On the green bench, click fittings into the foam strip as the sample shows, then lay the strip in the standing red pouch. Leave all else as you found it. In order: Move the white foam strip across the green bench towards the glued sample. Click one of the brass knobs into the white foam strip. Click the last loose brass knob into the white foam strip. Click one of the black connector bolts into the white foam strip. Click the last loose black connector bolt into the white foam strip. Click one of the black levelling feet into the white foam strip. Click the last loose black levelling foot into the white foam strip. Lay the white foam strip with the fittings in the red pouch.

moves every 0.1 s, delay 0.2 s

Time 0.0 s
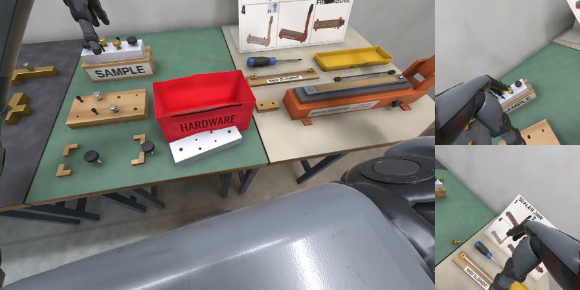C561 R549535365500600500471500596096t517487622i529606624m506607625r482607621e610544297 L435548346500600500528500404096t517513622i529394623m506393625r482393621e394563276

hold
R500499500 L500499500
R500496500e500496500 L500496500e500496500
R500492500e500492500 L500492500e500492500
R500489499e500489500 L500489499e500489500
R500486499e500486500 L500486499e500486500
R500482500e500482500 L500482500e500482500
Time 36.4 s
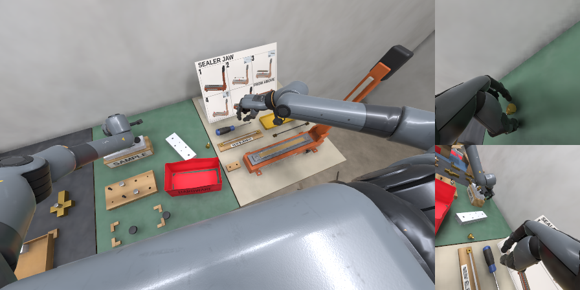C561 R525637358482598509412480544000t517537624i524556625m506544575r487540567e615564286 L376675360476596486574509433023t517481623i526427625m506456575r487459567e401581274

hold
Li499504500
Lt500496500i499504500
Lt500496500i499504500
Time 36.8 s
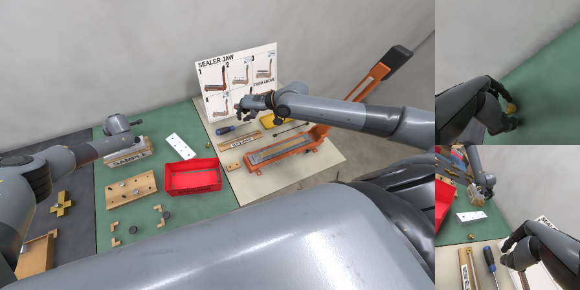C561 R525637358482598509412480544000t517537624i524556625m506544575r487540567e615564286 L376676360476596486574508433017t516477623i526431625m506456575r487459567e401581274

Li500504500
Lt501496500i500504500
Lt501496500i500504500
Lt501496500i500504500
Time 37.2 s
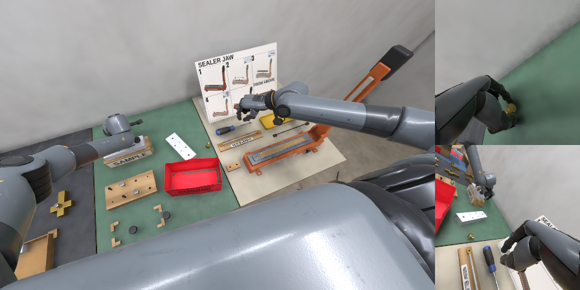C561 R525637358482598509412480544000t517537624i524556625m506544575r487540567e615564286 L376676360476596486574509433011t516474624i525436625m506456575r487459567e401581274

Lt500496500i499504500
Lt500499500i500501500
Lt501495498i500505498m500500499r500500499
Lt501492498i499509497m500500497r500500497
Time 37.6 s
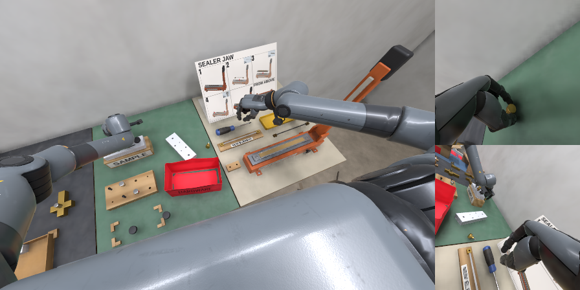C561 R525637358482598509412480544000t517537624i524556625m506544575r487540567e615564286 L376676360476596486574509433008t516471624i525438625m506456575r487459567e401581274

Lt501493499i500507498
Lt501497499i500503499m500500497r500500497
Lm500500497r500500497
Lm500500497r500500497
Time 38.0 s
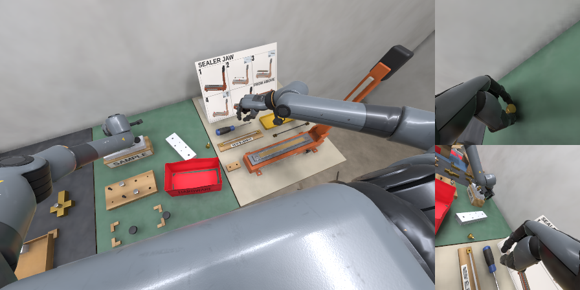C561 R525637358482598509412480544000t517537624i524556625m506544575r487540567e615564286 L376676360476596486574509433006t516470623i525439625m506456572r487459564e401581274

Lm500500497
hold
L500496500
L500489500
L501478499500500499500e485482497
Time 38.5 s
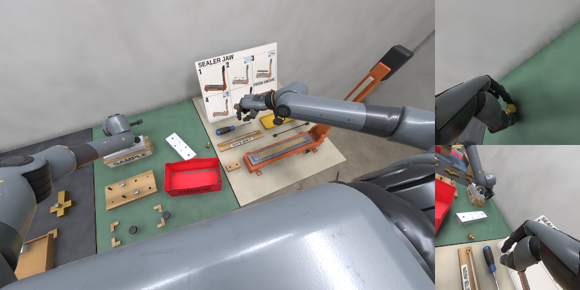C561 R525637358482598509412480544000t517537624i524556625m506544575r487540567e615564286 L376676360476596486574509433007t517471623i525438625m506456568r487459561e401581273

L503468498500500498500e479475495
L509461497502501496500t501496500i500504499r500499499e475472489
L516456496503502493500t501495499i500505498m500500499e474470485
L522457493504503489500t501493499i500506498m500499498r500499498e474471479
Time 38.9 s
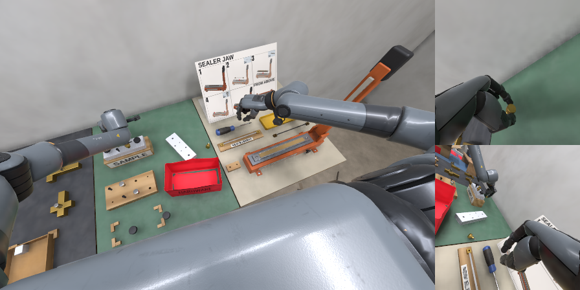C561 R525637358482598509412480544000t517537624i524556625m506544575r487540567e615564285 L377665359478597487574508433007t517471623i525438625m506456568r487459561e392571270

L529463491505504486500t501492498i499507498m500500497r500499498e477475477
L534472490505505485500t501492498i499508498m500500497r500499498
L535480490506505484500t501491498i499509497m500499498r500499498
L536487489506505483500t502491498
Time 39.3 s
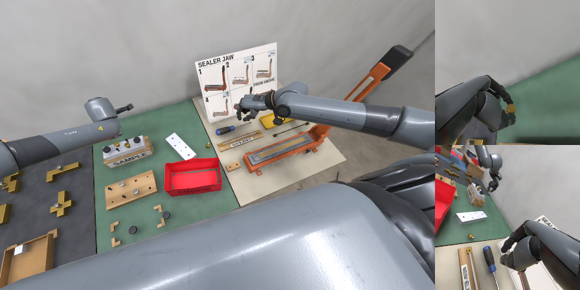C561 R525637358482598509412480544000t517537624i524556625m506544575r487540567e615564286 L391646356497600496570500428006t516470623i525439625m506456565r487458558e382561261

L536492489506505483500i499510497r500500499
L535495489507505483500
L535498489507505483500e494500485
L535499489506505484500
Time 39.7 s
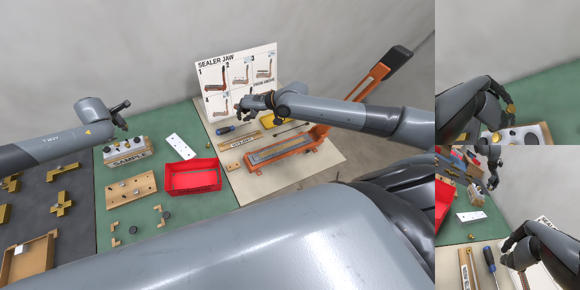C561 R525637358482598509412480544000t517537624i524556625m506544575r487540567e615564286 L406642352519598504564491423006t516470623i525439625m506455564r486457557e377559252

L535499490506505484500
L535499490507505483500
L535499489507505484500i499509497m500500499
L535499489507505484500t503490498i499510497
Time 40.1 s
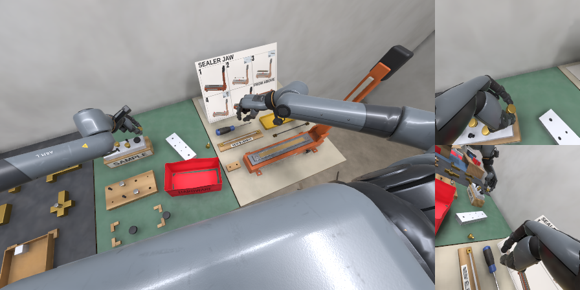C561 R525637358482598509412480544000t517537624i524556625m506544575r487540567e615564286 L422641348543590512555485418006t516470623i525439625m506455564r486457557e376562246

L535500490507506484500
L535504490506506484500
L535508490506505484500
L532515491506504485500
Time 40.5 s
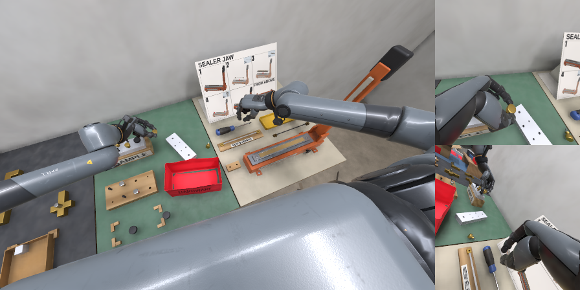C561 R525637358482598509412480544000t517537624i524556625m506544575r487540567e615564286 L439641343564575516543482412006t516470623i525439625m506455563r486457557e376570240

L527522492505503487500
L520525493504503490500
L514527495503502494500
L509527497502501496500t502494498i499507497
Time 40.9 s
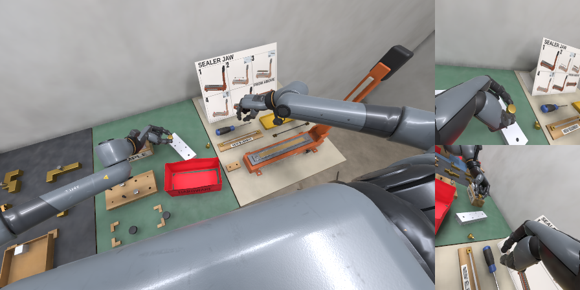C561 R525637358482598509412480544000t517537624i524556625m506544575r487540567e615564286 L452648340579559516534480408006t516470624i525439625m506455563r486457557e382586235

L505526499t502496499i500504498m500501502r500500501
L502522499r500501502
L501516499t502494499i500506499m500500502
L500510500t501496499i499505499m500500502
